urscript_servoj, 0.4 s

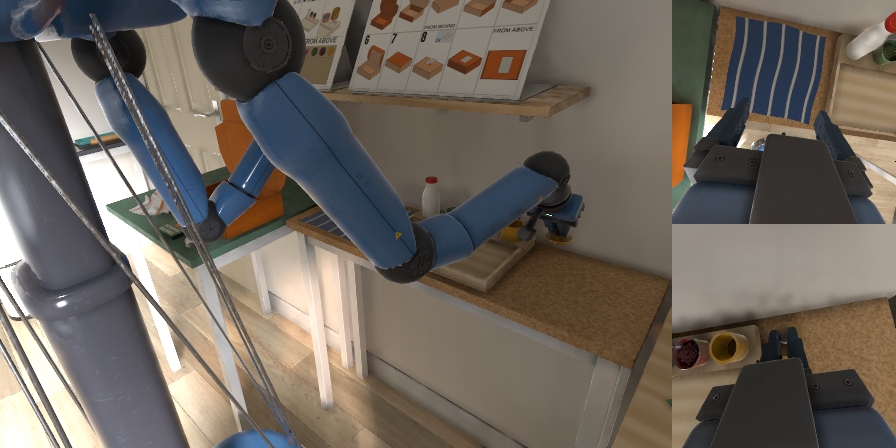R joints 16 25 81 12 -68 -18, 706 -355 85, 64 2 -77, 2 -100 -1, 14. L joints -13 8 129 -7 -106 9, 516 145 170, 50 1 -86, 0 -100 -1, 94. Torso joints 670. Base. Camera -181 -608 526, 61 66 -44, 71 -70 -8
servoj([0.2868, 0.4407, 1.4178, 0.2134, -1.1932, -0.3126]) # right
rq_move(218) # right
servoj([-0.2183, 0.1328, 2.2439, -0.1194, -1.8584, 0.1541]) # left
rq_move(0) # left
set_torso([0.670])
set_base([0.000, 0.000, 0.0000])

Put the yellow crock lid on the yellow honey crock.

servoj([0.1720, 0.4210, 1.5364, 0.1319, -1.2711, -0.1825]) # right
rq_move(236) # right
set_base([0.000, 0.000, 0.0001])
